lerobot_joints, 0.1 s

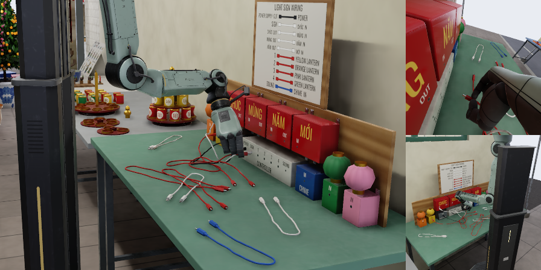R joints -38 0 87 -33 -94 133, 464 137 61, 29 12 -95, 2 -99 -12, 0, tips 23 43 129, 25 65 131, 8 54 76, -14 51 67. Torso joints 834. Base. Camera 313 -1598 546, 1 97 -23, 100 -1 2
{"j1.pos": -38.0, "j2.pos": 0.0, "j3.pos": 87.3, "j4.pos": -33.1, "j5.pos": -94.4, "j6.pos": 132.7, "grip.pos": 0, "thumb_x.pos": 22.5, "thumb_y.pos": 43.3, "thumb_z.pos": 128.8, "index_x.pos": 24.7, "index_y.pos": 65.0, "index_z.pos": 131.5, "middle_x.pos": 8.5, "middle_y.pos": 54.3, "middle_z.pos": 75.7, "ring_x.pos": -13.9, "ring_y.pos": 51.3, "ring_z.pos": 67.0, "t1.pos": 834.0, "forward.pos": 0.0, "left.pos": 0.0, "turn_left.pos": 0.0}

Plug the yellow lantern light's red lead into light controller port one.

{"j1.pos": -35.1, "j2.pos": -2.0, "j3.pos": 92.9, "j4.pos": -28.0, "j5.pos": -90.3, "j6.pos": 122.9, "grip.pos": 0, "thumb_x.pos": 25.3, "thumb_y.pos": 64.9, "thumb_z.pos": 115.8, "index_x.pos": 30.1, "index_y.pos": 44.1, "index_z.pos": 116.4, "middle_x.pos": 8.5, "middle_y.pos": 53.5, "middle_z.pos": 76.2, "ring_x.pos": -13.9, "ring_y.pos": 51.4, "ring_z.pos": 66.9, "t1.pos": 833.9, "forward.pos": 0.0, "left.pos": 0.0, "turn_left.pos": 0.0}
